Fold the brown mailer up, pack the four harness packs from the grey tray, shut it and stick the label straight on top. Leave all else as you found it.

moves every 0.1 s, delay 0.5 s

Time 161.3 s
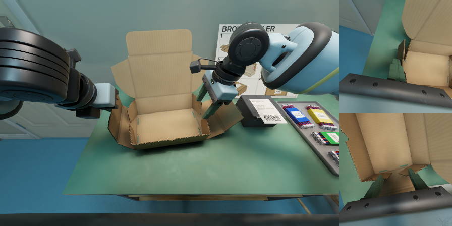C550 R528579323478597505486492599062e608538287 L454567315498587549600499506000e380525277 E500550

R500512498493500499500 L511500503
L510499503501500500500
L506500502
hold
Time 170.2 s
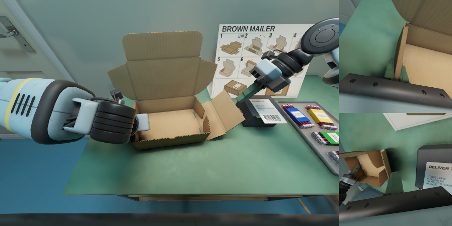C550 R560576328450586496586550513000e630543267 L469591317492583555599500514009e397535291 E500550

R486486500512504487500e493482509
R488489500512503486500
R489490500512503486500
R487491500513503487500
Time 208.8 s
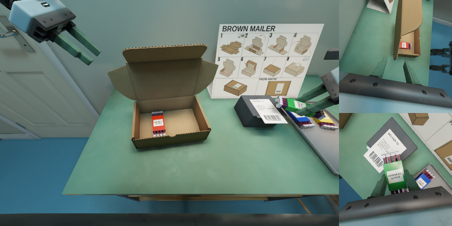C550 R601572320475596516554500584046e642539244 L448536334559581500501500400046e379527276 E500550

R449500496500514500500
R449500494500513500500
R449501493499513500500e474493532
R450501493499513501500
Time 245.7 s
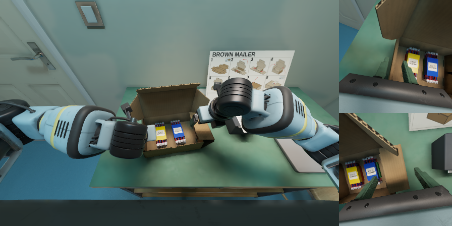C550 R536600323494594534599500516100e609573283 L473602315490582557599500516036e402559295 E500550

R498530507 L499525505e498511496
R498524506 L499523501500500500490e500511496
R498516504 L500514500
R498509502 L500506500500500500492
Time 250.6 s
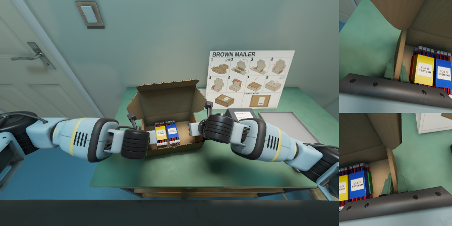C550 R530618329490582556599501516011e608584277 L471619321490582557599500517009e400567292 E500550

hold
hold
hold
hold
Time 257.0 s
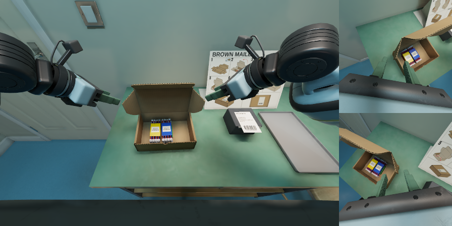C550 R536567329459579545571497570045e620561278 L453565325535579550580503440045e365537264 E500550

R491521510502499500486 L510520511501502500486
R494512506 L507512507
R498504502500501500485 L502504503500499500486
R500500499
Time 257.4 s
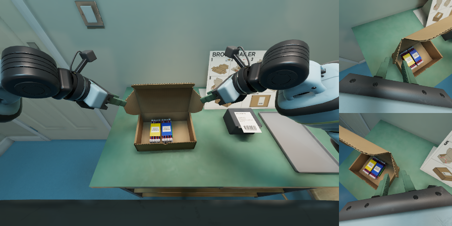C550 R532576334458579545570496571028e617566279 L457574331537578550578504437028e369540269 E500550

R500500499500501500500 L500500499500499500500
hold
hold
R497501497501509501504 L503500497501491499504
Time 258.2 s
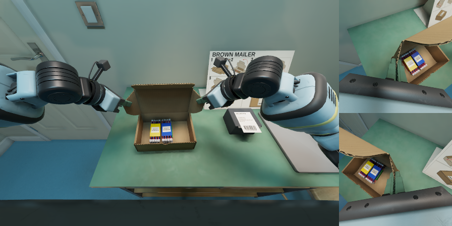C550 R529581336458578547570495571002e615570280 L460580334536578551578505437003e371543273 E500550

R492502496501521503500 L509501496501480497500e521499521
R492502496502520503500 L509501497502481497500e524502521
R491502496502520502500 L509501498502481498500e527503522
R490502497501520503500e472500514 L509501498501480497500e529503521
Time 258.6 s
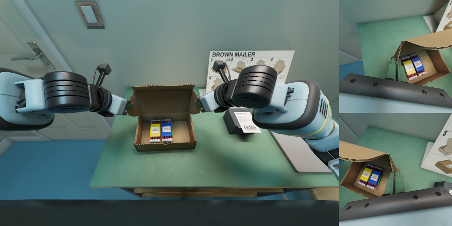C550 R527582334473575560589495546003e609573283 L463580332521575562593505463003e376544279 E500550

R491502498501518503500e477491514 L509501498501482497500
R494501498501511502500e487492509 L507501499501489498500
R497501499e496497503
hold
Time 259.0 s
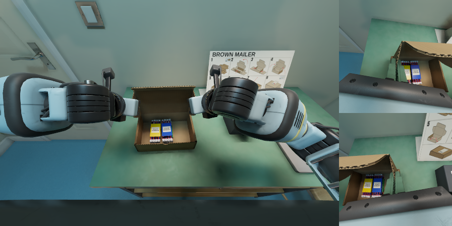C550 R524582332489573567598498519003e601575287 L465581330506573568599502489003e384544286 E500550

hold
R497502497498494505500 L503502497499506494500
R497504494497489511500 L503503493498511489500
R496505491497487514500 L504505490498513486504
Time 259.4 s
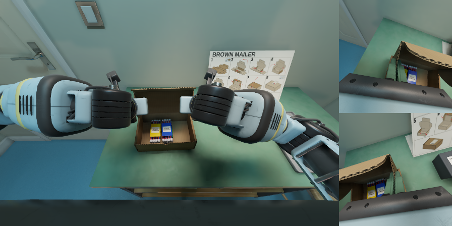C550 R522582331502571570600501496003e592573293 L468581330492571569599499512003e395545293 E500550

R496505491496486514504 L505505490497513485504
R496504491496486514504 L505504491497513484504
R496504491496487515504 L505504491497513484504
R496505490494488515504 L504506490495512485504
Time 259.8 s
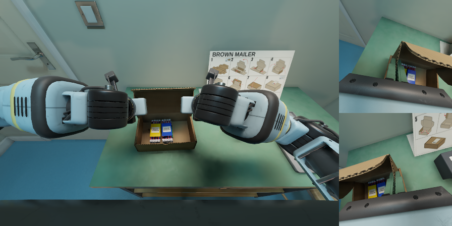C550 R522582331496572569600505500004e593573292 L468581329499572570600495508004e393546292 E500550

R496507490491489514504 L504507489492510485504
R496508490489490514504 L504508489490509485504
R497509490489490514504e518503481 L503508490490510485504
R498512489491490513504 L502511489492510486504e483502476
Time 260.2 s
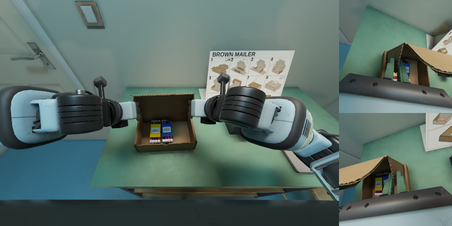C550 R522584327471571564596524517010e605578283 L468583326524571566597476491011e380550282 E500550

R499516488494490512504 L502515488495510487504e486504477
R500520488498490511504 L501519487499509488504e487508476
R500524489502490510504 L500522488503509489504e489510476
R500526490505491508504 L500524489506509491504
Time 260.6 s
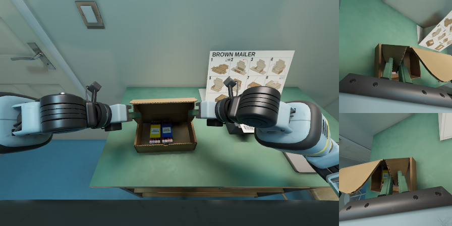C550 R521586323449570550586544526015e613581275 L469585322546570554588457481017e371553272 E500550

R501523491506493506504 L501521490507508493504
R501516494504496504504 L501514492504505495504
L501505496501503496504
L500501499500501498504
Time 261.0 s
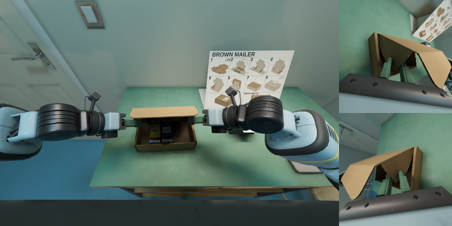C550 R521592318433563539574557536021e621583265 L470591317563564545577444471024e365554263 E500550

R500501501500499501504 L500500500500501499504
L501500500500501500504
L501500501500500500504
R499501500499500500504 L501501501500500500504
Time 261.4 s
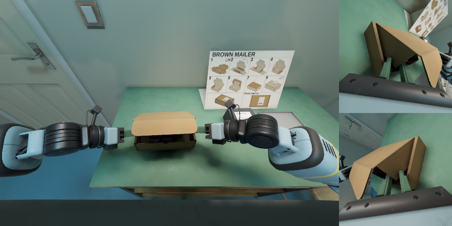C550 R521599314426556538567558546019e626586254 L470599313571555544570441460023e362559255 E500550

L500501500500500500504
R499500500500499500504 L500501500500500500504
hold
R500501500500500501504 L501500501500500499504
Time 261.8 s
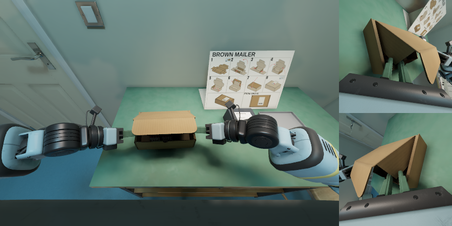C550 R521599315425555538567559546017e626586254 L470598313571555543570441460015e362558255 E500550

hold
R499500500500500500504 L500500500500500500504
L500500500500500500504
R500500501500500500490 L500500501500500500490
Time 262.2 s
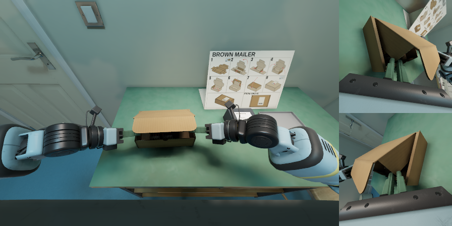C550 R521600314426556537567559546009e626586254 L470599313571555544570441460008e362558255 E500550

hold
hold
R509487504495499496514 L490488503495500503514
R518474507490498493528 L481475507490500505528
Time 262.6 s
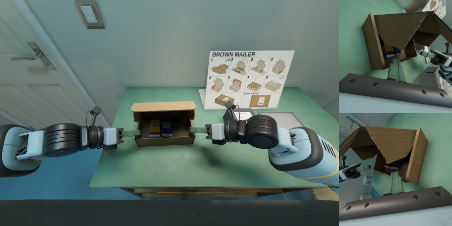C550 R521600314425555537566559546000e626586254 L470599313571555544570441460000e362559255 E500550

R518467513488497491500 L481469513487500506500
R514466519487497490520 L485468519486500507528
R508467525487497491500 L491468524486500507500
R503468528488497491500 L495470527486500506500
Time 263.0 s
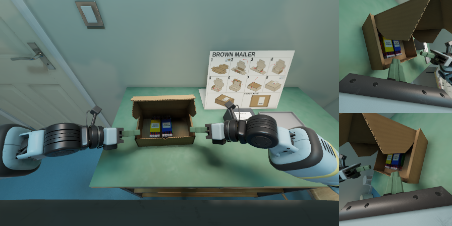C550 R522599315426556536567559545000e626586254 L470598313571556543570441461000e362559255 E500550

R501478520492497493500 L498479520490500504500
R500491508497499497500 L500491508
R500499500 L500498501
hold
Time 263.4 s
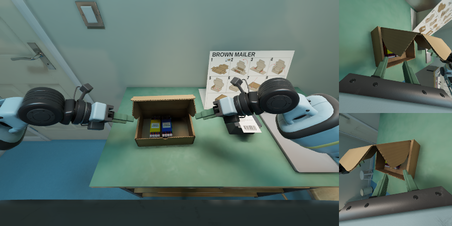C550 R529585322433571522573557537042e625576266 L462584320565569531576441472041e362549258 E500550

R500500500500500500500 L500500500
hold
R498503501 L502503500
R492510501 L508510502500501501500
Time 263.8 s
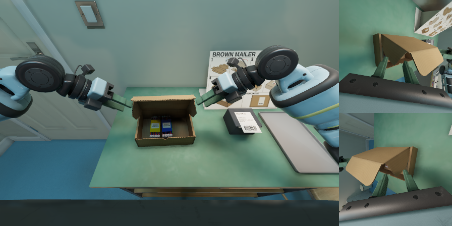C550 R529578329438578512576555533042e617569278 L461577326562576522579442479041e367545267 E500550

R486518502 L513517504
R484521503500499500500 L515520504500502500500
R485518503500500500492 L513517503500501500493
R489510501500505502500 L509509502500497499500
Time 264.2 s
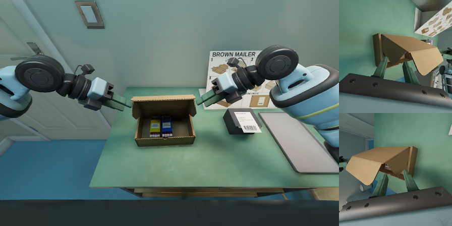C550 R529578329438578512576555534042e617569279 L461577326561575523579442479041e367545267 E500550

R494502500500509504491 L505502501500494497489
R496500500500511505500 L503500500500493497500e497497497
R496499500500510504500 L503499500501494497500
R498500500500505502500
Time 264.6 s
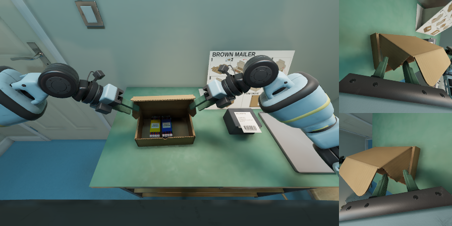C550 R523586330438578512576555534035e613573280 L467585328561576521579443478038e371549272 E500550

hold
R499500500
hold
R499500500500500501497 L500500500500500500497
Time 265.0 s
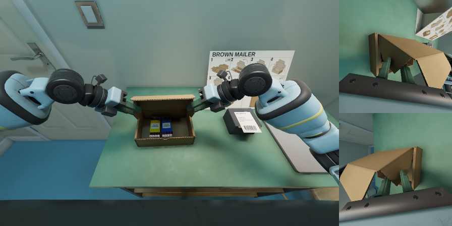C550 R521587330436574521577560522027e613576278 L469585328562574528578440485028e370548271 E500550

R499500500500501501500 L501500500500499500500
L501500500500499499500
R499500500500501501500 L501501500500499499500
R499500500500502501500 L501501500500498499500
hold
R499500500500501501500 L501500500499499499500
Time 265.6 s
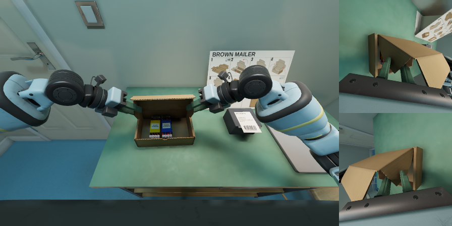C550 R520586330436574522577560521026e614576278 L469585328562573528578440485027e370548271 E500550

hold
L501500500500500499500
hold
hold
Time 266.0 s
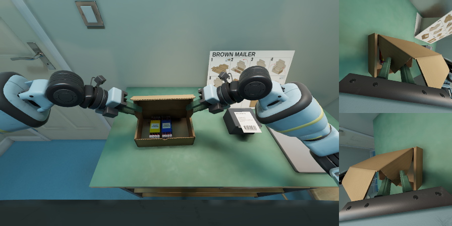C550 R520586330436573524577561520025e614576277 L469585328561573530578439487027e370548271 E500550

R500504496505500501500 L500504496505500500500
R500508492509500501500 L500508491510501500500
R500510491511500501500 L500510490511501500500
R500511492512500501500 L500510491512501500500
R500512493512500500500 L500511492512501500500
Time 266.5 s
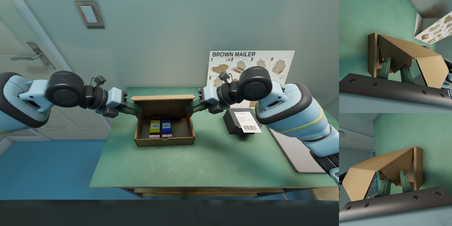C550 R520586330436573524577561519025e614577277 L469585328562573530578439488027e370548271 E500550

R501512493512499500500 L500511492512501500500
R501513494513499500497 L500511493512501500500
R500513495513499500500e508507482 L501512493512501500500
R500514495512499500500 L501512494512501501500
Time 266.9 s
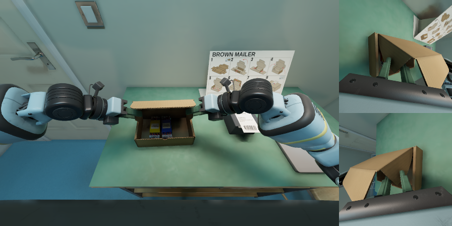C550 R520590327436568534576558528025e617579273 L469588325561568540579442479027e368550268 E500550

R500513496511500501500 L500511495511501501500
R500509497506500501500 L500507497507501500497
hold
R500501500500499500500
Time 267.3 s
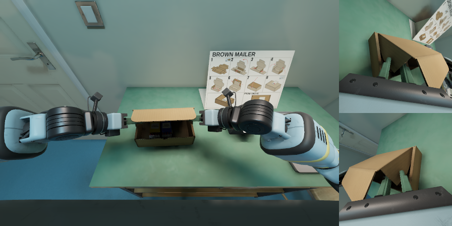C550 R520595324435560547576551539024e621583265 L469593322561560551579448467027e366555263 E500550

hold
hold
hold
hold
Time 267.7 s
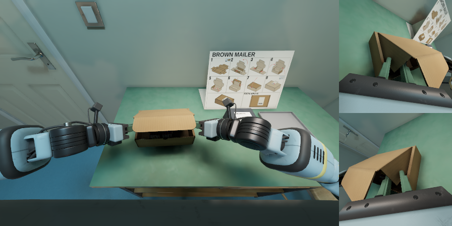C550 R520599322435554554576546546024e623587258 L469597320561554559579454460026e365561259 E500550

hold
hold
hold
L501499501
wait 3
L500499500501500500490
L499498499501500500515
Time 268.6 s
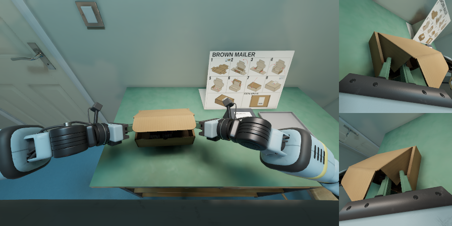C550 R521599322435553554576545547024e623587258 L469597321561554558579454460026e365560259 E500550

L495495495500501499500
L490490491
L480485487498503498500
L474481484497506499500
L475481488499508503500
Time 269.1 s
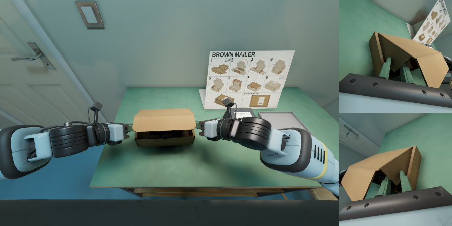C550 R520599322435553554576546547024e623587258 L469597321560554559580455460024e365561259 E500550

L481484494501508509506
L489489498503509513500
L495493499503510514503
L497495500502511513500
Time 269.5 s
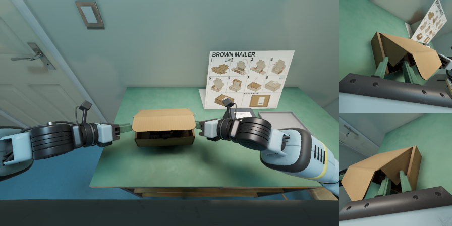C550 R520599322435553554576546547024e623587258 L461591315564554555577453458040e359552249 E500550

L498495500501512513503
L498494499501513513500
L497494499501513513503
L497495499501513513500e504491513
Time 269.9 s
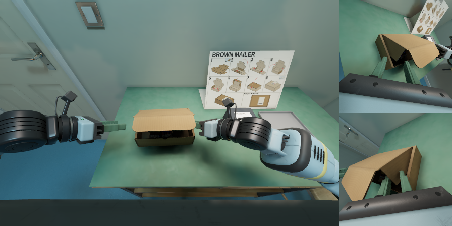C550 R520599322435553554576546547024e623587258 L456586313561562549577465447050e357547245 E500550

L497494500501513513503
L498494500501513514500
L498495499501513513504
L498495499501513513500
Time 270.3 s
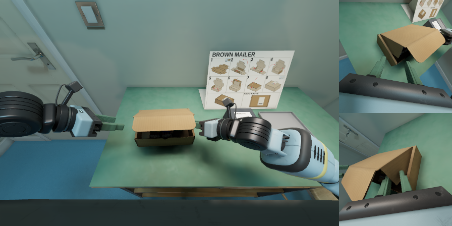C550 R520599322435554554576546547024e623587258 L455583313556573540572481433056e358545249 E500550

L497494500501513513503
L498494500501513513500
L498494499501512513503
L497494499501512513500
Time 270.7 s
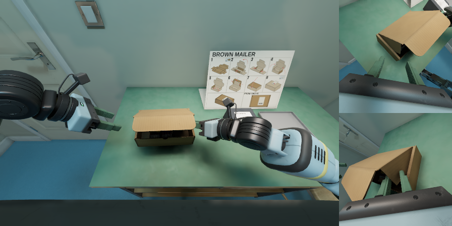C550 R520598322435554554576546547024e623587258 L454580312547583530559496419062e361541256 E500550

L497494499501513513503
L498495499500513513500
L498495499500513513504
L497495499501513513500e513487514
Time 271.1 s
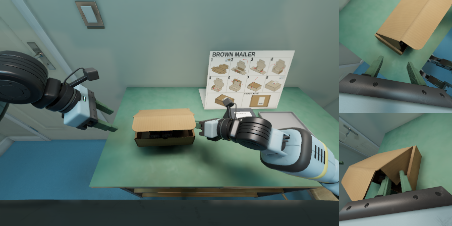C550 R520598322435554554576546547024e623587258 L452577312534591523539508409069e366537264 E500550

L497494500501512512500
L499496500501507508500
hold
hold
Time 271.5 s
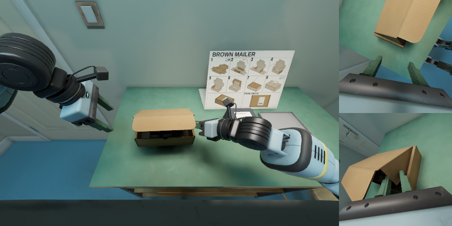C550 R520598322435554554576546547024e623587258 L451575311521596519521514403075e369535270 E500550

hold
L522499506500501500500
L545497512
L555497514e546489538
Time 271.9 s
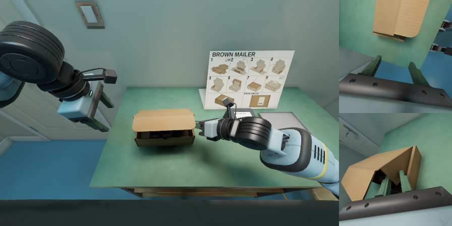C550 R520599322435554554576546546024e623587258 L451573311510598518505518402076e374530275 E500550

L554498512e546490533
L554501508e549494530
L553504504e547496525
L547508503e543499520
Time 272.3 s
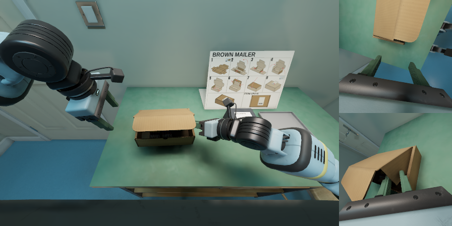C550 R521599322435554554576546546024e623587258 L460573313510598518504518402076e382529283 E500550

L540512502e536501514
L524519501e521508509
L509521500
L501515500
